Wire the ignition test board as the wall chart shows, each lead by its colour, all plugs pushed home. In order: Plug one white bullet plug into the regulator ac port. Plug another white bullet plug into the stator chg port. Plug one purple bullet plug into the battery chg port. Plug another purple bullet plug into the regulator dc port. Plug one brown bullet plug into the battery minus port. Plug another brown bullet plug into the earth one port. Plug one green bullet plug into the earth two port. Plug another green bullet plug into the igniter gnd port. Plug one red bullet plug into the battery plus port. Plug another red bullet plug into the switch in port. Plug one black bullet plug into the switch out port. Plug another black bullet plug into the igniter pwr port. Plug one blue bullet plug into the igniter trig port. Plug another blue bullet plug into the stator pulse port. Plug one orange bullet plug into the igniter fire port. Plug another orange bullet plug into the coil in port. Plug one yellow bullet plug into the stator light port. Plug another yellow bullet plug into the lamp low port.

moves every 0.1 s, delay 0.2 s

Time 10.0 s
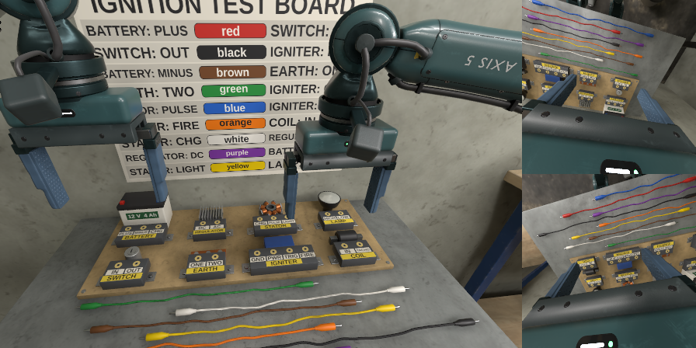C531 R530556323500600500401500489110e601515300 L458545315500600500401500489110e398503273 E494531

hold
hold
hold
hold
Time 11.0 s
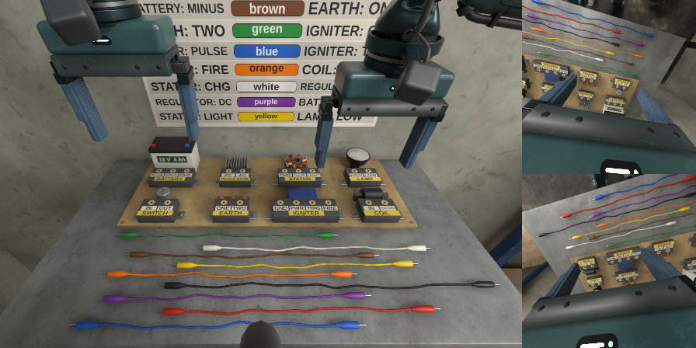C540 R539553321500600501400500500110e608511291 L467542321500600500400500498110e403500284 E500540

R519510503506516494460 L503512503506484506460
R519510503506516494460 L503513503506484506460
R519510503506516493460 L503513503507484506460
R519511503506516493460 L503514503507485506460e515491503
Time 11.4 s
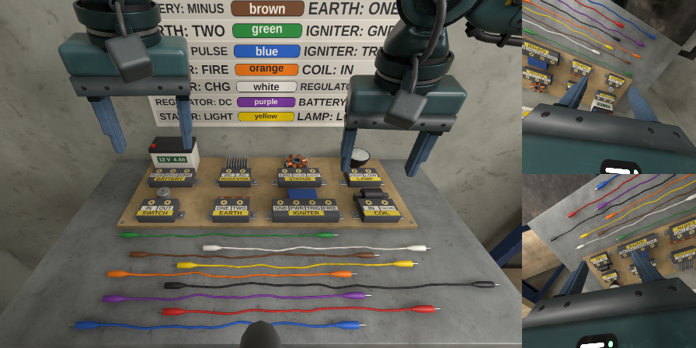C540 R547557322509599508403507523074e610512289 L468547322490599508403492476069e406498285 E500540

R520512503507516494462 L502515503506485506466e517491504
R520512502507516494500 L503515503506484506500
R519513502506516493500 L503516503506484506500
R519514503506517493500e501500499 L503517502506484506500
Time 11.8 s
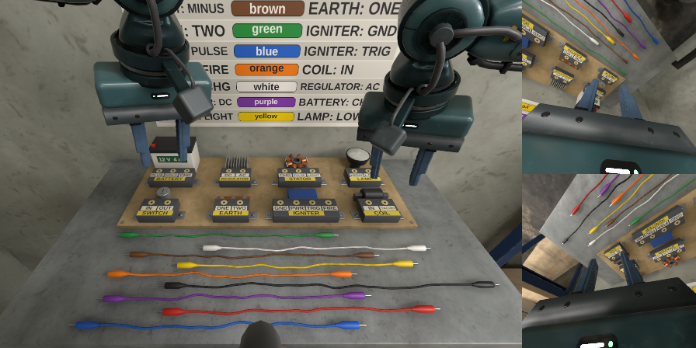C540 R556563324522597514413513547038e613512287 L469553324478597513413487453033e412494287 E500540

R520514503506517494500 L503518503506484506500
R520514502506516494500 L504518503507484506500
R520515502506516493500 L504519502507484506500
R520516502506516493500 L504520502506484506500
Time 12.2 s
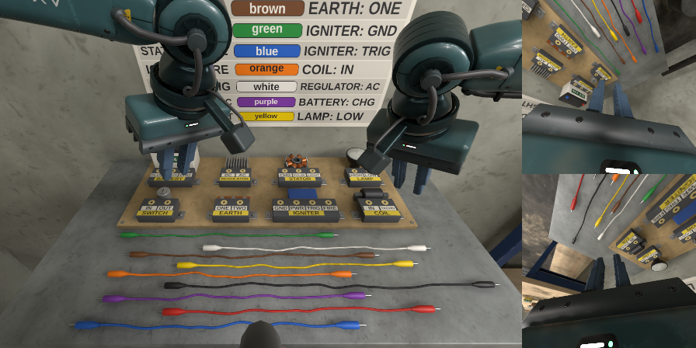C540 R564568325535592516429515569018e614513286 L471561325465593515429485431017e421493291 E500540

R520517502506516494500 L504521503506484506500e528502510
R520518502507516494500 L504522502506484507500
R519518502507516493500 L504523501506484507500
R517520502506516493500 L503525502507484506500
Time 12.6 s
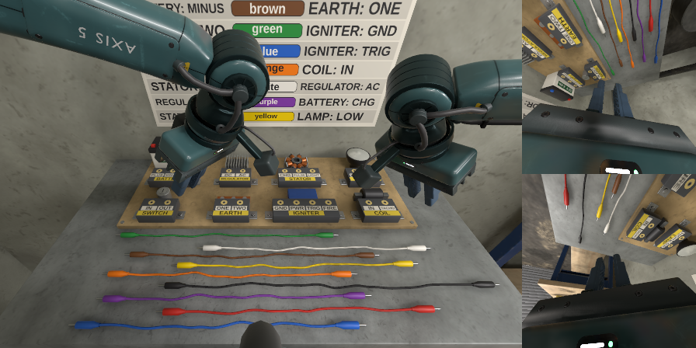C540 R573576326548587514450514585018e614516287 L473570326453587514450486415017e433493295 E500540

R517523502506516494500 L503529502507485506500
R516527501506516494500 L503533502506485506500
R515531501506516494500 L504538501506484506500
R513532501506515494500e493515511 L503541501506484506500
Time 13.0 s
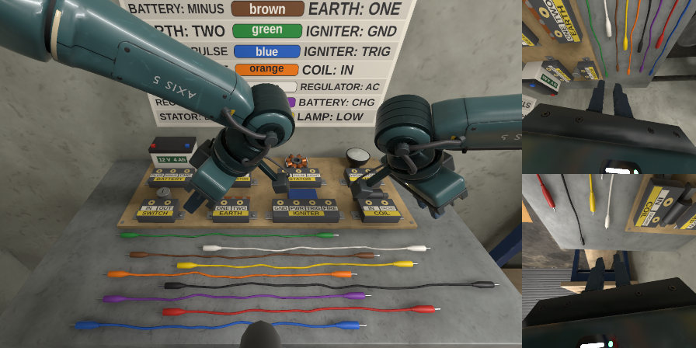C540 R581585327559580509474509596018e614520290 L474581327441580509473491404017e445499301 E500540

R510528500505513495500e492511510 L503535501505488505500
R507520500504509496500 L502525500504492503500e507527510
R503510500502504498500 L501513500503496501500
L500504500
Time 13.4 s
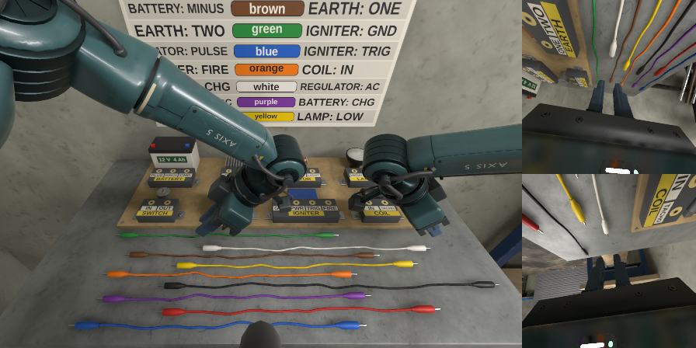C540 R587597327566575502495502600018e611526294 L475596327433575502495497400017e457511306 E500540

hold
hold
R501516501 L500515502
R501532501 L500530504e502525507
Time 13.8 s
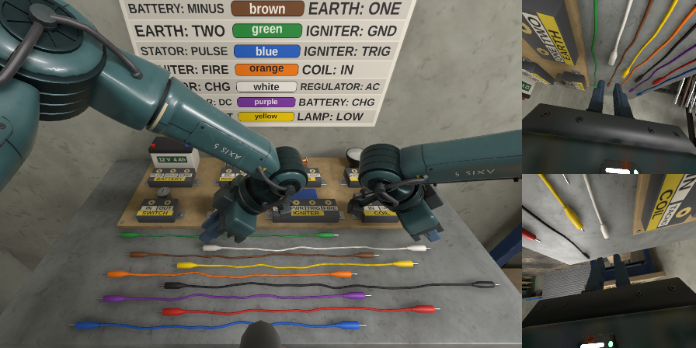C540 R588601327568573499501500600018e610527295 L476601327432573501500501400017e456515308 E500540

R501531501500500500500 L500530503e498530508
R500521501 L500521501
R500511500 L500511501
R500505500 L501505501
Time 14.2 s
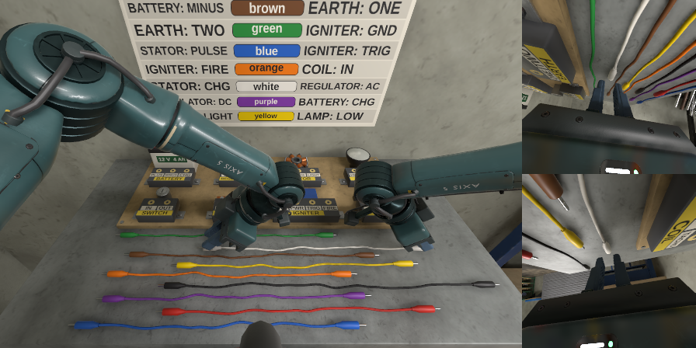C540 R588609328568573499501500600018e608532297 L476609328432573500500500400017e457524310 E500540

R500503500 L500503501
R500503500 L500503500
R500502500 L500502500
L500501500
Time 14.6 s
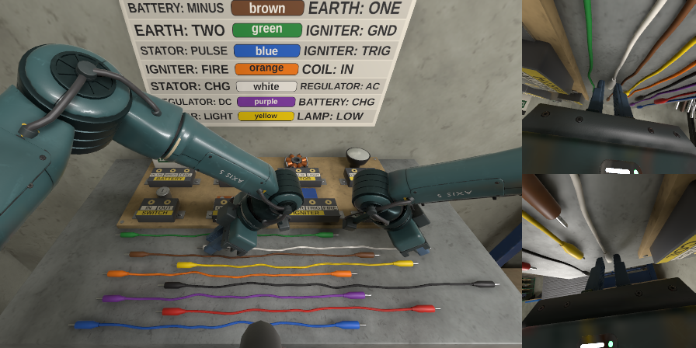C540 R588614328568573499501500600018e607534298 L476614329432573500500500400017e457527311 E500540

R499500500500500500483 L500501500500500500483
hold
R500500500
hold
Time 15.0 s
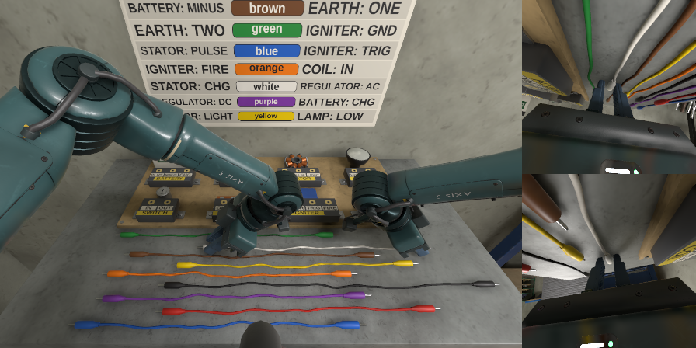C540 R588614328568573500501500600017e607535298 L476614329432573500500500400014e457527311 E500540

hold
hold
R498494502501502503500 L500494502502498497500
R496487504503503506500 L501487505504495494500
R493479506505504510500 L501479507507492491500
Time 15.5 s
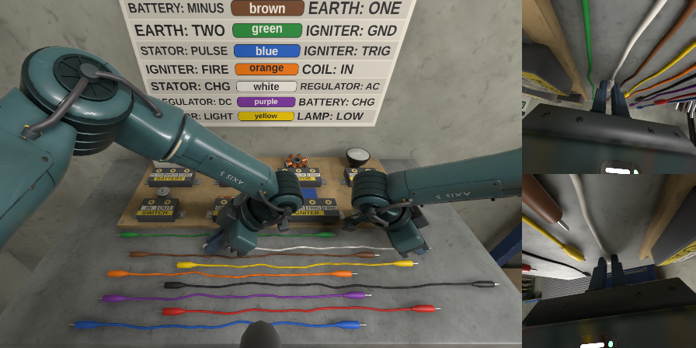C540 R588614328568573500501500600010e607535298 L476614329432573500500500400010e457527311 E500540

R490474508506505512500 L502474508509491489500
R489471509506506513500 L502471509510490489500
R489472510506507513500 L503472510510490489500
R487474512506506514500 L503475512510490488500
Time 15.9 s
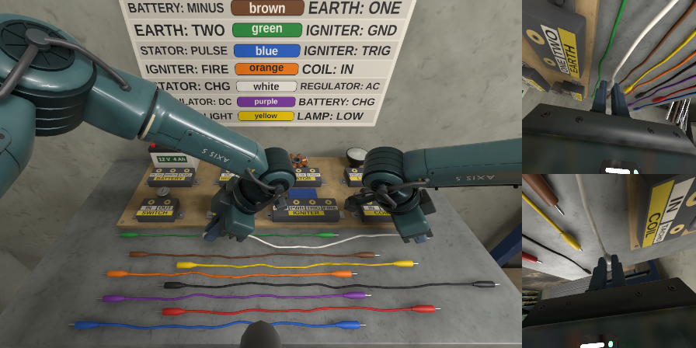C540 R585606330557582501508494600010e612530294 L477606332442581502511510401010e450519310 E500540

R484478514506506514500 L504478514509490488500
R481481515506506513500 L505481516509490488500
R478484517506506513500 L505484517510490488500
R476487519507506513500e496495503 L506486518510490488500
